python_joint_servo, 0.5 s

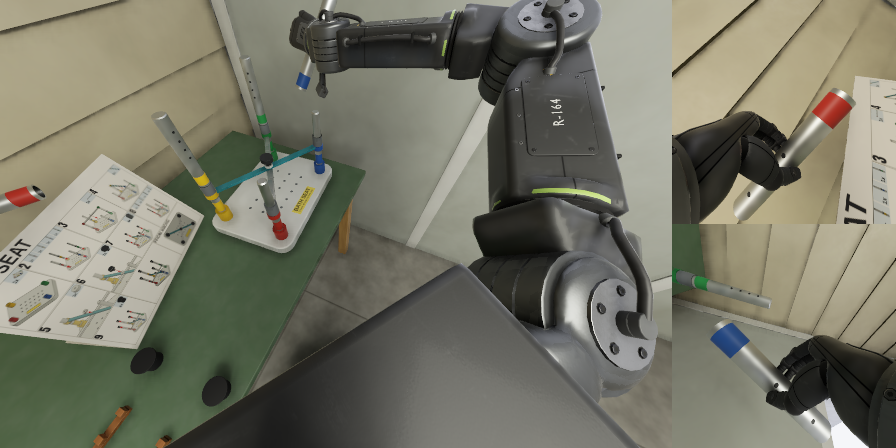R joints 116 46 -119 87 22 -44 29, 728 -314 446, 66 -65 -39, 75 61 25, 24, tips 14 20 104, 18 57 105, 3 56 105, -10 54 102, -23 52 92. L joints 64 68 -61 97 24 -47 50, 648 426 329, 50 27 -82, -85 -4 -53, 24, tips 13 -21 105, 17 -57 105, 3 -57 106, -10 -56 102, -23 -53 92. Torso joints 652. Base. Camera 117 -34 650, 49 -28 -82, -49 -87 0
right.servo_j([2.020, 0.796, -2.081, 1.522, 0.390, -0.760, 0.514])
right.gripper.move(0.024)
right.move_thumb(0.014, 0.020, 0.104)
right.move_index(0.018, 0.057, 0.105)
right.move_middle(0.003, 0.056, 0.105)
right.move_ring(-0.010, 0.054, 0.102)
right.move_little(-0.023, 0.052, 0.092)
left.servo_j([1.113, 1.195, -1.065, 1.698, 0.421, -0.829, 0.867])
left.gripper.move(0.024)
left.move_thumb(0.013, -0.021, 0.105)
left.move_index(0.017, -0.057, 0.105)
left.move_middle(0.003, -0.057, 0.106)
left.move_ring(-0.010, -0.056, 0.102)
left.move_little(-0.023, -0.053, 0.092)
torso.move(0.652)
base.move(0.000, 0.000, 0.000)

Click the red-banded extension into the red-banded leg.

right.servo_j([1.914, 0.782, -2.144, 1.540, -0.052, -0.780, 0.511])
right.gripper.move(0.009)
right.move_thumb(0.015, 0.049, 0.093)
right.move_index(0.017, 0.040, 0.100)
right.move_middle(0.003, 0.047, 0.102)
right.move_ring(-0.010, 0.052, 0.101)
left.servo_j([1.114, 1.196, -1.065, 1.699, 0.421, -0.829, 0.867])
left.gripper.move(0.009)
left.move_thumb(0.013, -0.049, 0.094)
left.move_index(0.017, -0.042, 0.100)
left.move_middle(0.004, -0.047, 0.102)
left.move_ring(-0.010, -0.049, 0.100)
